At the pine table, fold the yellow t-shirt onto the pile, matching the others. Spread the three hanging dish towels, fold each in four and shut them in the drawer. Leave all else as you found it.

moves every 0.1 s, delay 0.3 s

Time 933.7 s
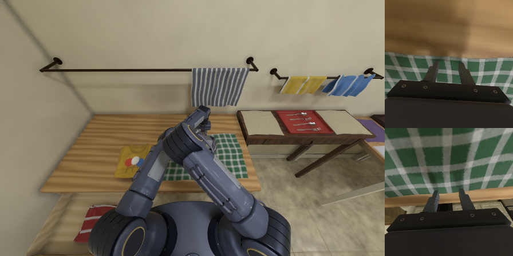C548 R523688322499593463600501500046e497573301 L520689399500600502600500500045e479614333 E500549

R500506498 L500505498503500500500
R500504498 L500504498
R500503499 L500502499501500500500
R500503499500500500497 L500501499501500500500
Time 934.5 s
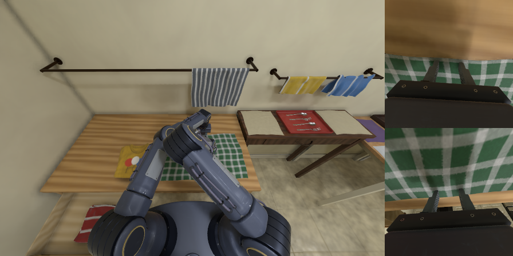C548 R523692322500593463600500500046e497576303 L521693399500600509600500500045e475612334 E500549

L500501499500500500490
L500500499500500500490
hold
R500503499500500500495
R500503499500500500503 L500500499500500500503
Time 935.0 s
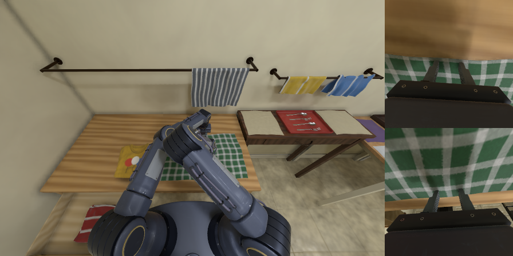C548 R523692322500593463600500500045e497576303 L521693399500600509600500500045e475612334 E500549

R500503499500500500495 L500501499500500500495
hold
hold
hold
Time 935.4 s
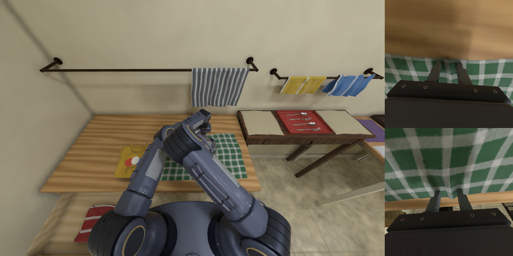C548 R522692322500593462600500500038e497576303 L521693399500600509600500500035e475612334 E500549

hold
hold
R501503498501500500492 L500501499500500500492
hold
hold
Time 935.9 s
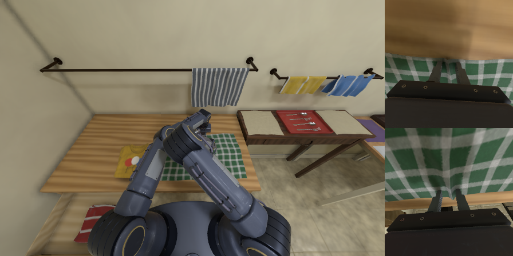C548 R522692322500593462600500500031e497576303 L521693399500600509600500500031e475612334 E500549

hold
R500503498500500500493 L500500499500500500494
hold
hold
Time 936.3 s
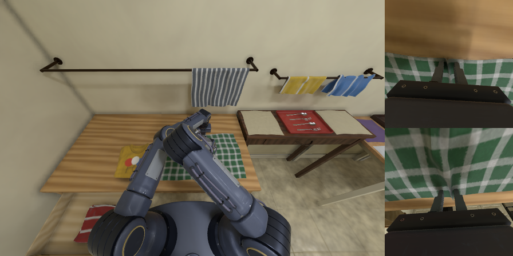C548 R523692322500593463600500500024e497576303 L521693399500600509600500500023e476612334 E500549

hold
R500503499500500500495 L500501498501500500494
hold
hold
hold
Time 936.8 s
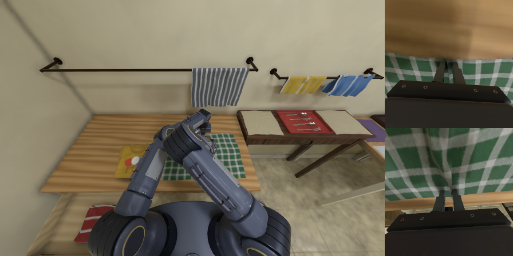C548 R522692322500593463600500500017e497576302 L521693399500600508600500500017e475612334 E500549

R501503499500500500494 L500501499499500500494
R501503499500500500494 L500501499499500500494
R501503498500500500495
hold
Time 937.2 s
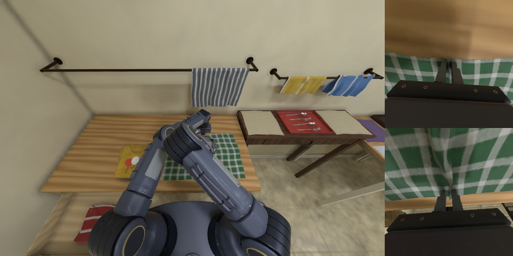C548 R522692322500593463600500500013e497576303 L521693399500600509600500500011e475611334 E500549

hold
hold
hold
hold
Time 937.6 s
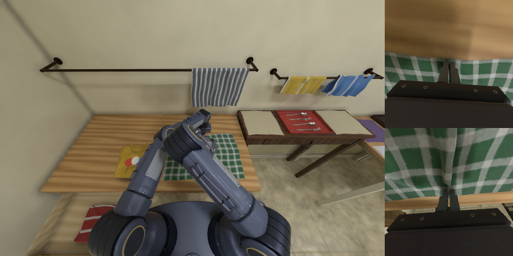C548 R522692322499593463600501500003e497576303 L521693399500600508600500500003e476612334 E500549

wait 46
R501498499500500499500 L500496499
R501493498 L500491499e494498500
R501486498500500498500e497494491 L500484499501500499500e492492502
R501480499e497492488 L500480498501500498500
R501477499500500498500 L502477498500500498500
R502475499500500498500 L502474499500500498500
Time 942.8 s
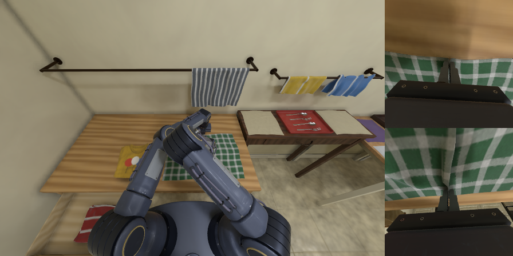C548 R523691322500593463600500500003e497575302 L521692399500600508600500500003e475611334 E500549

R502476498500500497500 L503475499500500498500
R502476498 L503476498500500497500
R503476499500500498500 L503476498
R504476499500500497500 L503476498500500498500
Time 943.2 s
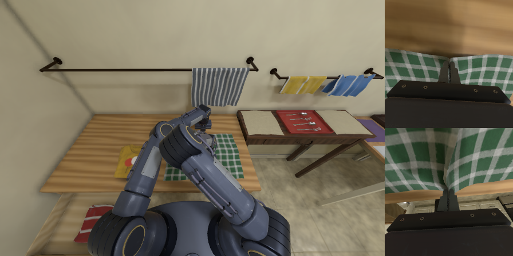C548 R523683322502593463600498500003e496570296 L521684399502600509600497500003e472605335 E500549

R504475498499500496500e498493487 L504475499500500497500
R503476498499500496500e497494487 L504475499500500496500
R503477499500500496500e498494487 L504476498501500496500
R505477499500500496500e500493488 L505476498501500496500
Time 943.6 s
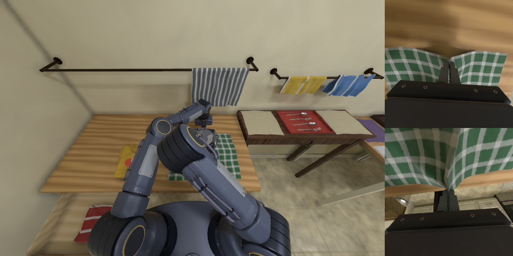C548 R524673321505593463600495500003e497564291 L522674399506599509600494500003e470599334 E500549

R506476498500500496500e500493488 L506476498501500496500
R506476497500500496500 L507476498501500495500
R507476498500500495500 L508476498501500495500
R507476498500500495500 L508475498501500495500
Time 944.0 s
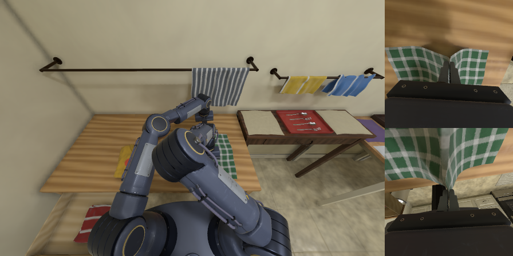C548 R525663321510592463599489500003e497560284 L524664398511599510599489500003e467594333 E500549

R507477498500500495500 L508476498501500496500
R507477498500500496500 L508476498501500496500
R507477497500500496500e500497491 L508477498501500496500
R507476497500500495500 L507477498501500496500
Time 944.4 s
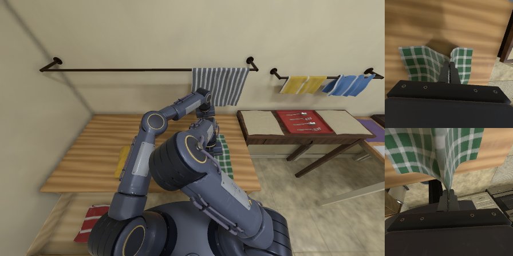C548 R529652321516591463598482500003e497557279 L528653398518598511598482500003e466589332 E500549

R507476498500500495500 L507476498501500495500
R507477498499500495500 L508476498501499495500
R508477498499500495500 L509476498501499495500
R508477498500500495500 L509476498501500496500
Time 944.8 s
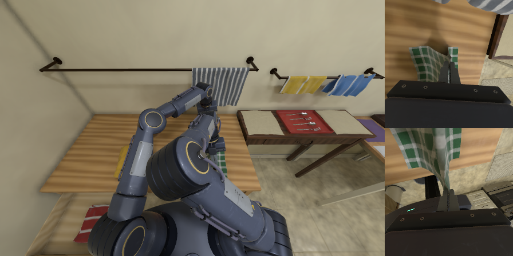C548 R531642320522590463597476500003e498555274 L531643398524596512597476500003e466585331 E500549

R508477498500500495500e500498493 L508476498501500496500
R508477497500500495500e499499494 L508477498501500495500
R507479497500500496500e500498495 L508478498501500495500
R506482498500500497500 L507482498501500496500
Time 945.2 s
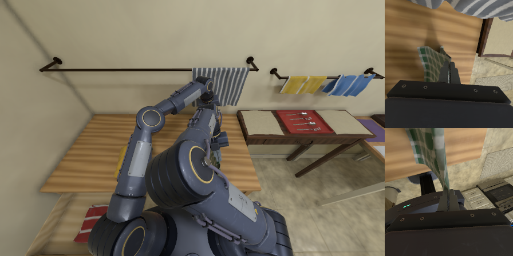C548 R534634320527589463596471500003e499552271 L534635398529595514595470500003e466582330 E500549

R505486498500500497500 L506486498e502501499
R503491499500500497500 L503491499500500498500
R499498499 L499498499
R495504499 L495505499
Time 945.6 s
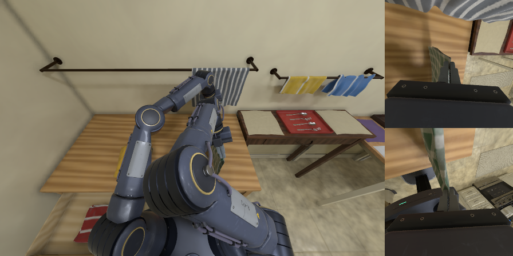C548 R537626319532587463594465500003e499551268 L537626397535592515594465500003e466579329 E500549

R491510499 L491510498
R488514498 L487513499
R486516498 L485515499
R485516499 L485516499499500500500
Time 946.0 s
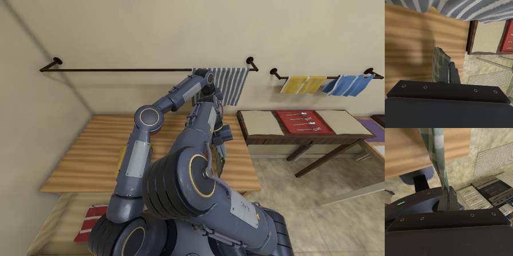C548 R537623319535586463593463500003e499552267 L537624397537592515593462500003e465580329 E500549

R485517499 L485517498
R484517499e489512503 L484517499
R484517499e489513503 L484516499
R484516499e490513503 L484516499499501499500
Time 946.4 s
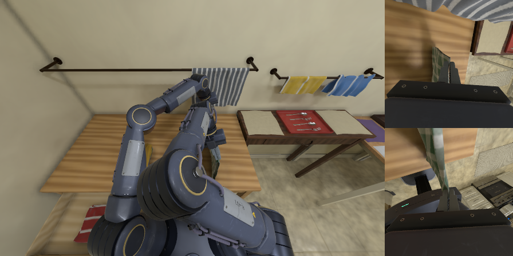C548 R532629319535586463593462500003e496554268 L533629397537592515593462500003e458580330 E500549

R485517499500500499500e491512503 L485516499
R484517500e491512503 L484517499
R484517499e491512503 L484516499
R485516499 L484516499499500499500
